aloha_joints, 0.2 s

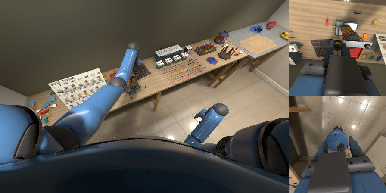R joints 40 -5 118 0 -113 0, 316 -416 168, 0 0 -100, -64 -76 0, 69. L joints -9 54 44 0 -97 -150, 707 112 262, 0 0 -100, -36 93 -1, 27. Torso joints 841. Base. Camera 96 3 909, 48 2 -87, 5 -100 0
[-0.162, 0.940, 0.761, 0.004, -1.696, -2.613, 0.29, 0.702, -0.093, 2.068, -0.002, -1.977, -0.002, 0.73, 0.841, 0.000, 0.000, 0.000]

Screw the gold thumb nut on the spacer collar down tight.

[-0.163, 0.943, 0.755, -0.004, -1.694, -2.854, 0.45, 0.701, -0.093, 2.068, -0.002, -1.977, -0.001, 0.73, 0.841, 0.000, 0.000, 0.000]
